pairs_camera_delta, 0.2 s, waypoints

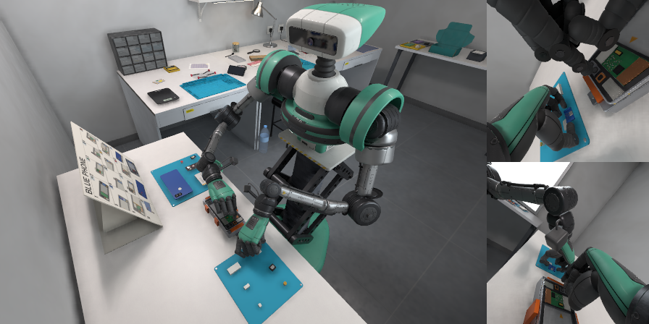R -33 187 797, 26 95 15, 40 4 -92, 0, tips 21 44 80, 18 45 124, 6 44 74, -10 40 66, -22 39 60. L 32 295 765, 20 90 39, 77 -39 51, 19, tips 17 -23 107, 17 -71 108, 6 -44 74, -10 -40 66, -21 -39 59. Base. Camera 1527, 2 -76 -66

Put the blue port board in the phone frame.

R: position x=+0 y=-1 z=-1 rotation rx=-0.1 ry=+0.1 rz=-0.1 thumb thumb_x=+0 thumb_y=+0 thumb_z=+0 index index_x=-1 index_y=+3 index_z=+1 middle middle_x=+0 middle_y=+0 middle_z=+0 ring ring_x=+0 ring_y=+0 ring_z=+0 little little_x=+0 little_y=+0 little_z=+0 | L: position x=+0 y=+0 z=+0 grip=+1 thumb thumb_x=+0 thumb_y=+1 thumb_z=+0 index index_x=+0 index_y=+0 index_z=+0 middle middle_x=+0 middle_y=+0 middle_z=+0 ring ring_x=+0 ring_y=+0 ring_z=+0 little little_x=+0 little_y=+0 little_z=+0 | base forward=+0 left=+0 turn_left=+0.0
